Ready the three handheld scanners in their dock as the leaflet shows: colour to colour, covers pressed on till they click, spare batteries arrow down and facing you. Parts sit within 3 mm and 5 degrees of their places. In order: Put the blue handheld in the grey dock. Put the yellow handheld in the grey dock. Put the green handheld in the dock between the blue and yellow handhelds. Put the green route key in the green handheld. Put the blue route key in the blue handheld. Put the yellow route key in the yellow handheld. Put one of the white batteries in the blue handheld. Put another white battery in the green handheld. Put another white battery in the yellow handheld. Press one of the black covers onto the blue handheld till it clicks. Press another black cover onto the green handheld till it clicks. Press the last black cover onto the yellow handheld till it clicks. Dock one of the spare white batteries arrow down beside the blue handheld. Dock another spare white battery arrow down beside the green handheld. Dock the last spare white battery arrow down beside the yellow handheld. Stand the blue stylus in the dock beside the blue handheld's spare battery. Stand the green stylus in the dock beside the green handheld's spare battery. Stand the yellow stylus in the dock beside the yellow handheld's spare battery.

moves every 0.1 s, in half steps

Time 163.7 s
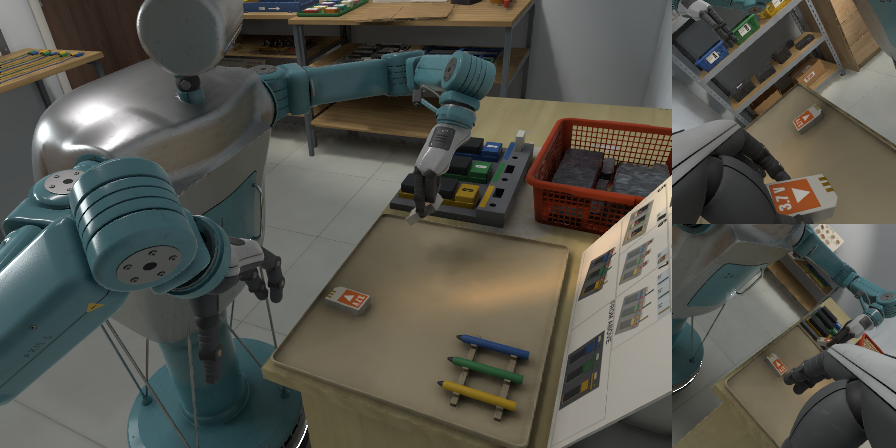C533 R466592348500600500534500594096t515488623i521606624m504606625e403583322 L532616443495600501548501588020t516477624i515429625m506455563e530584529

L570490585484500469500e463498588
L572494588484500469500e460500583
L572494588482498469500e454500579
L570498585482498469500
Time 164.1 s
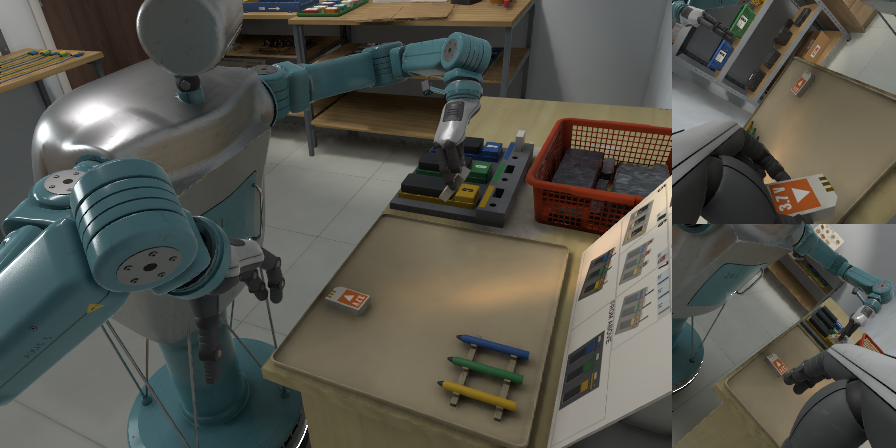C533 R466592348499600500534500594096t515488623i521606624m504606625e403583322 L546614459516598490548501588020t516477624i515429625m506455563e521584547

L570498585484498469500
L572502586484498469500
L572504586482500469500
L570502587482500469500
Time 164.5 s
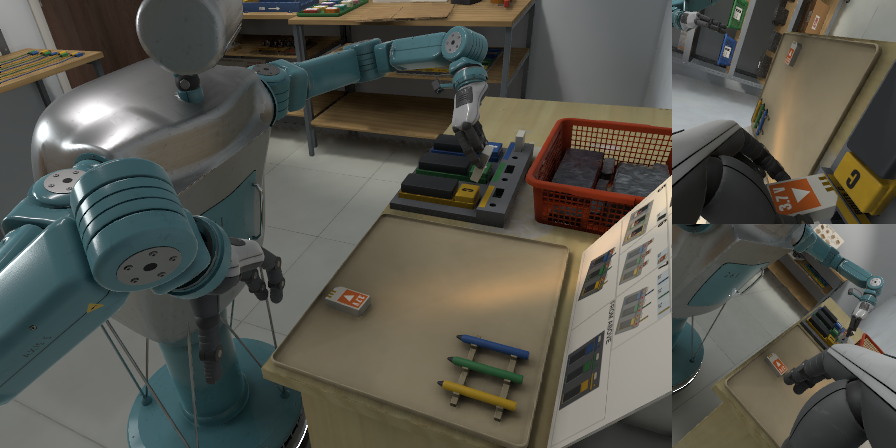C533 R466592348499600500534500594096t515488623i521606624m504606625e403583322 L564614479540588476547502588020t516477624i515429625m506455563e511584560

L570502587482498467500
L572508586482498467500
L568518579484498471500
L548534556490500479500
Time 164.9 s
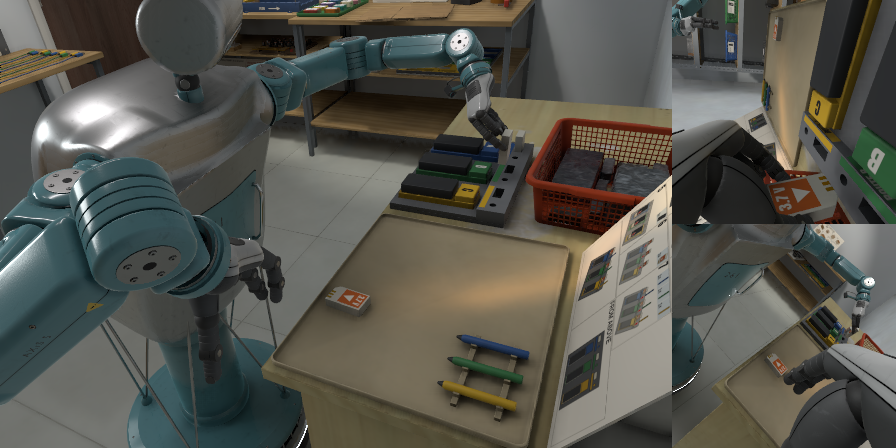C533 R466592348499600500534500594096t515488623i521606624m504606625e403583322 L580615497559573466547503588020t516477624i515429625m506455563e503584566

L526546530
L509532511
L502512502
hold
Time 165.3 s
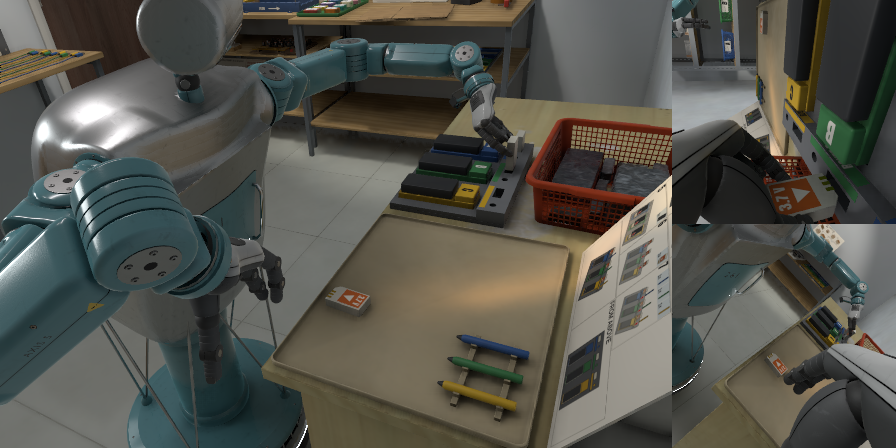C533 R466592348499600500534500594096t515488623i521606624m504606625e403583322 L583621501562570464547503588020t516477624i515429625m506455563e503585566

Lt500485497
hold
L500502500502500500500
L500504500504502500500
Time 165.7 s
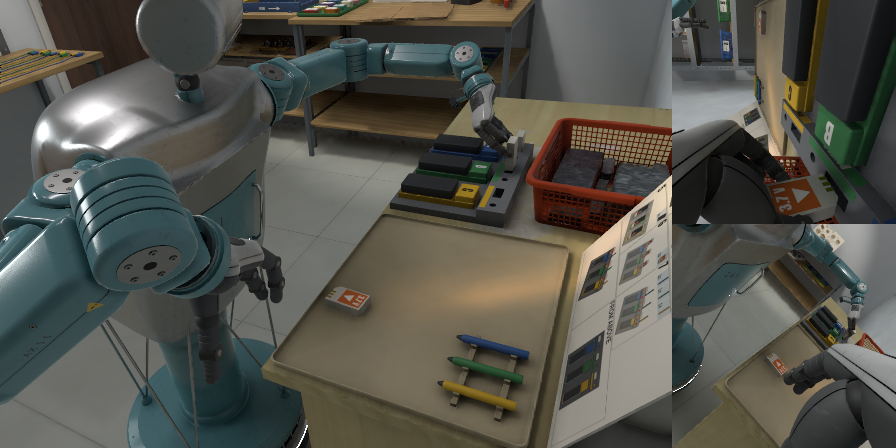C533 R466592348499600500534500594096t515488623i521606624m504606625e403583322 L583622501562570465547502588020t516477624i515430625m506455563e503585566

L500506500
L500508500
L500512500
L500512500
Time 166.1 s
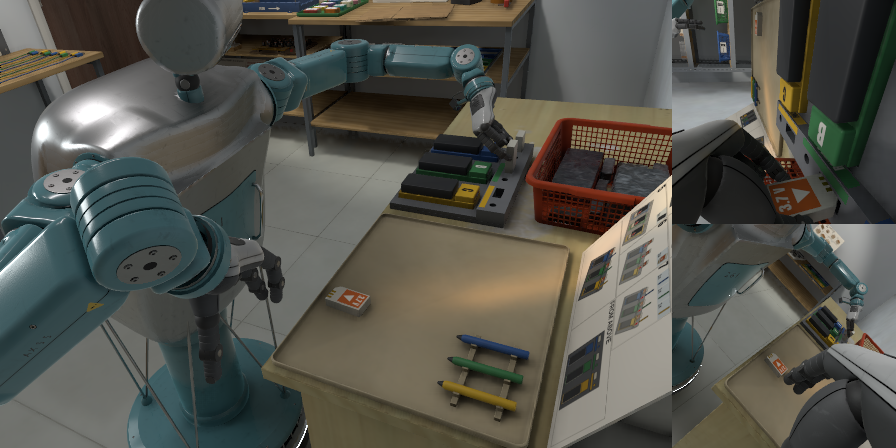C533 R466592348499600500534500594096t515488623i521606624m504606625e403583322 L583624501561571465548501588020t516477624i515430625m506455563e504585566

L500512500
L500510500
L500512500
L500512500
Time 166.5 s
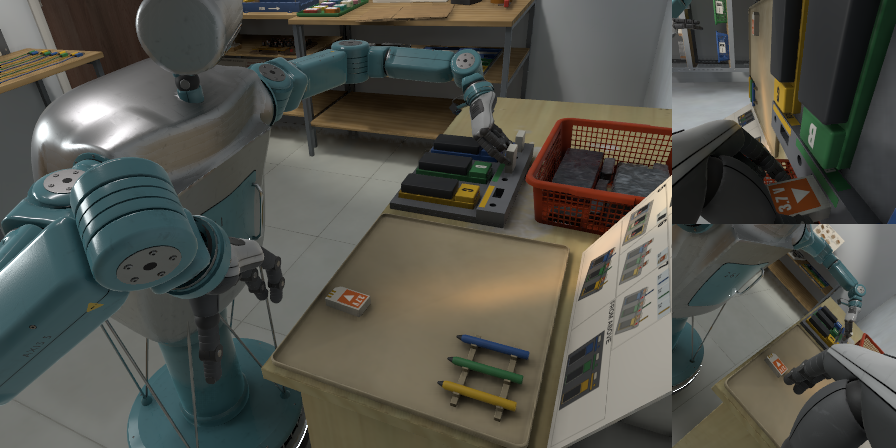C533 R466592348499600500534500594096t515488623i521606624m504606625e403583322 L583626501561571465548502588020t515477624i515429625m506455563e504586566

L500512500
L500510500
L500510500
L500510500
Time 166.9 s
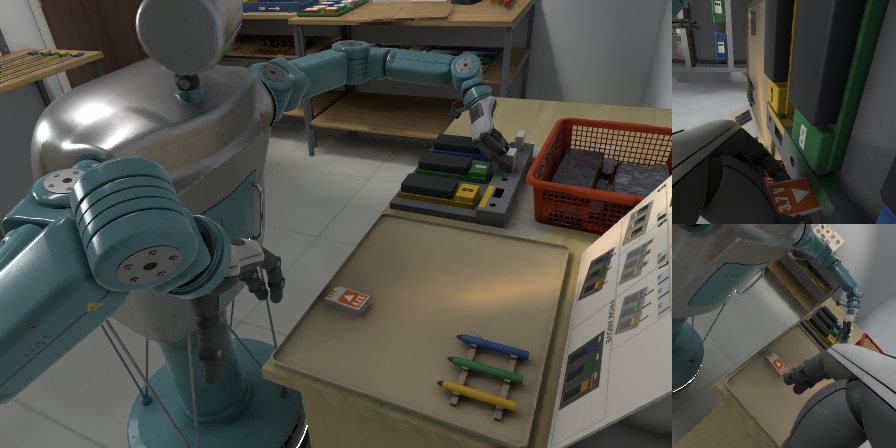C533 R466592348499600500534500594096t515488623i521606624m504606625e403583322 L583629501561571465548501588020t515477624i515429625m506455563e504586566

hold
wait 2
Lt500491498i501508498
Lt500499500i500501500
L500500500t500501500i500499500
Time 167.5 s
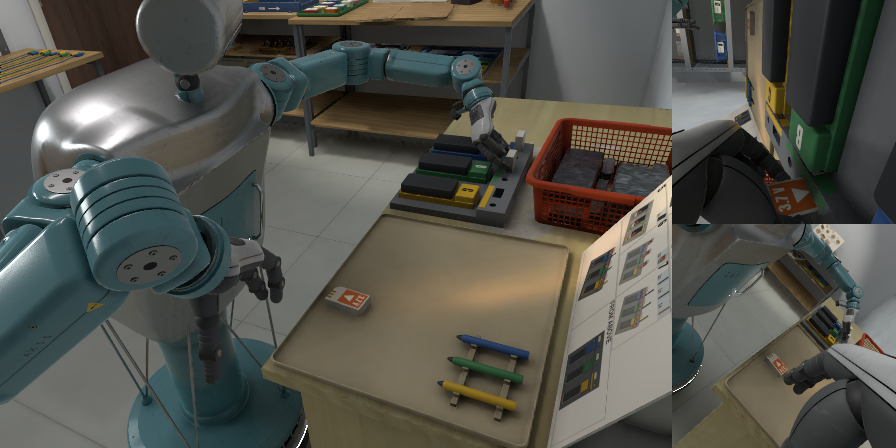C533 R466592348499600500534500594096t515488623i521606624m504606625e403583322 L583629501561571465548501588020t515477624i515428625m506455563e504586566

Lt500502500i500499500
Lt500502500i500498500
Lt500502500i500498500
Lt500505500i500495500m500501504
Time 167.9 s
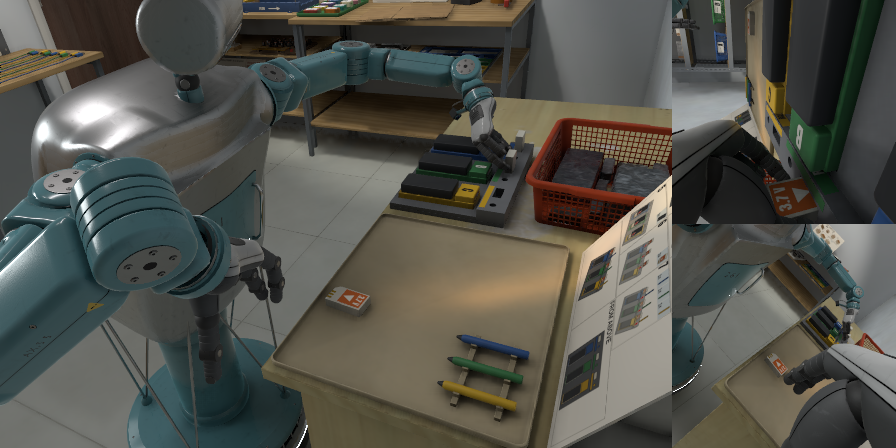C533 R466592348499600500534500594096t515488623i521606624m504606625e403583322 L583629501561571465548501588024t515479625i515426625m506455563e504586566

Li500497500m500502507
Lm500502508
Lm500500506
L494492504m500499504
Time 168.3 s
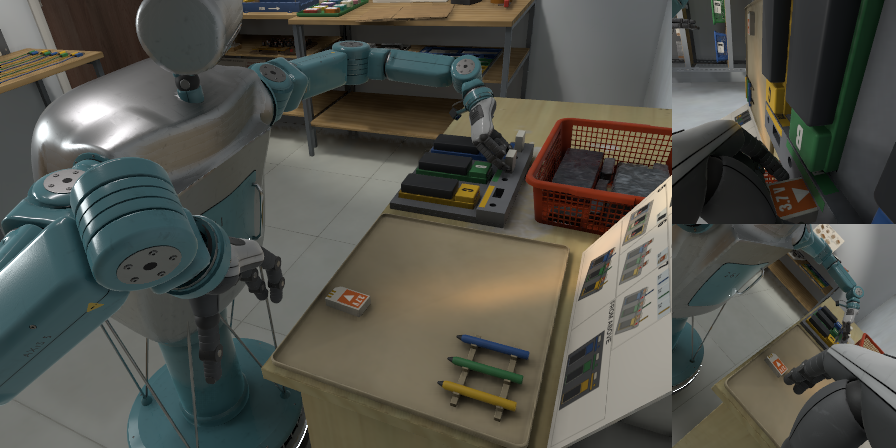C533 R466592348499600500534500594096t515488623i521606624m504606625e403583322 L583629501561571465548501588029t515484625i515423625m506457571e504586566

L483472511m500499503
L465454507502500504500
L448448492505500508500
L438458471509500515500
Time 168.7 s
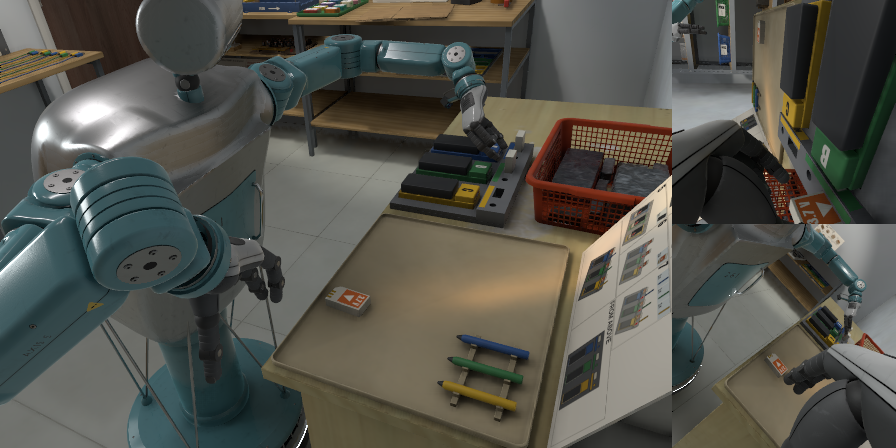C533 R466592348499600500534500594096t515488623i521606624m504606625e403583322 L576621501559573467548501588029t515484625i515423625m506456574e499582569

L438478445514502525500
L439496429518502531500
L442502421520502532500e544514469
L442502421520502532500e551512460
